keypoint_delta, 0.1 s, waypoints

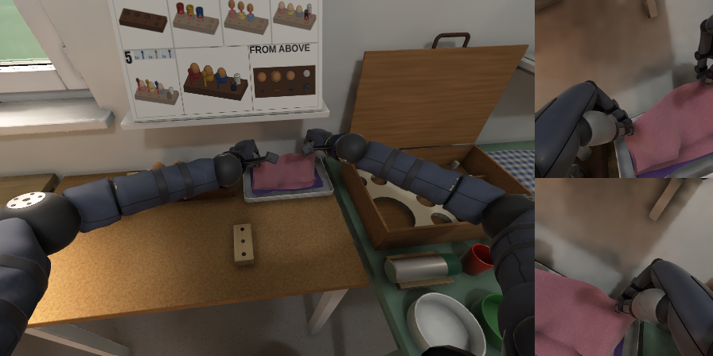R 125 495 590, -23 93 30, -15 -34 93, 0, tips 15 46 125, 16 58 127, 7 45 63, -10 43 56, -22 41 51. L -29 493 541, 30 89 36, 9 35 -93, 0, tips 15 -44 125, 17 -56 127, 6 -45 63, -10 -43 56, -22 -42 51. Base. Head -12 46. Camera 616, 0 72 69, 100 0 0

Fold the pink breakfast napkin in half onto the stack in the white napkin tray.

R500504504500502498500502498t503524490i505474489m500499501r500499500l500500500 L499507505499500500498496508t502474489i503526488m500500500r500500500l500500500 B500500500 E502500
